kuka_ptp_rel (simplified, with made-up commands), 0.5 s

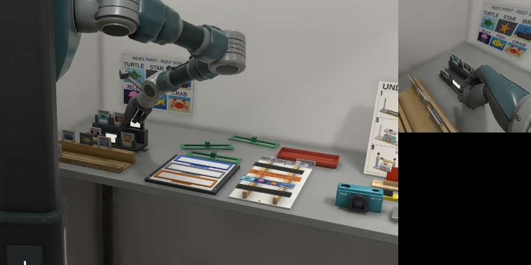R joints 58 52 -91 91 51 -19 67, 569 -118 88, -3 51 -86, 100 4 -1, 7, tips 15 31 124, 15 63 126, 6 43 74, -10 40 66, -22 39 60. Torso joints 816. Base. Camera -1188 -323 651, 95 -2 -31, -1 -100 4

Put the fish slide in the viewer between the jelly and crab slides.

PTP_REL {A1 7.69, A2 -3.21, A3 -7.74, A4 -5.87, A5 47.29, A6 -0.17, A7 -55.76}
GRIP(6.8)
